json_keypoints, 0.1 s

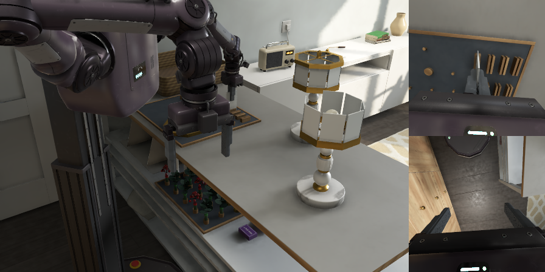R 383 -277 1161, 0 0 -100, 69 72 0, 110. L 178 787 826, 0 -1 -100, 79 -62 0, 2. Base. Camera 613 -943 1594, -27 83 -48, 95 31 -1
{"right": {"points": [383.5, -276.9, 1280.8, 338.0, -323.7, 1160.9, 428.2, -230.0, 1160.6]}, "left": {"points": [178.5, 787.3, 946.5, 187.1, 779.8, 826.5, 169.8, 793.4, 826.4]}, "base": [0.0, 0.0, 0.000]}

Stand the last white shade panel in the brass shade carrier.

{"right": {"points": [383.6, -277.0, 1280.8, 338.1, -323.8, 1160.9, 428.3, -230.2, 1160.6]}, "left": {"points": [181.1, 785.7, 967.5, 189.1, 779.6, 847.5, 173.3, 791.9, 847.5]}}
